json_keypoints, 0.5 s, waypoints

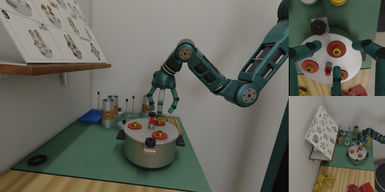R 518 1 158, 1 0 -100, -77 64 0, 66, tips 0 -41 152, 36 21 152, -36 20 152. Base. Camera 576 568 341, 2 -97 -22, -100 -4 7
{"arm": {"points": [517.2, 0.2, 278.1, 551.2, -26.9, 158.3, 485.0, 28.0, 157.9], "thumb": [0.0, -41.5, 152.4], "index": [35.9, 20.7, 152.2], "middle": [-35.5, 20.5, 152.2]}, "base": [0.0, 0.0, 0.000]}

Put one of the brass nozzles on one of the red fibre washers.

{"arm": {"points": [493.5, -97.5, 239.6, 528.1, -124.6, 119.6, 458.6, -70.6, 119.7], "thumb": [0.0, -42.5, 152.4], "index": [37.0, 21.2, 152.2], "middle": [-36.5, 20.9, 152.2]}, "base": [0.6, 0.0, 0.000]}
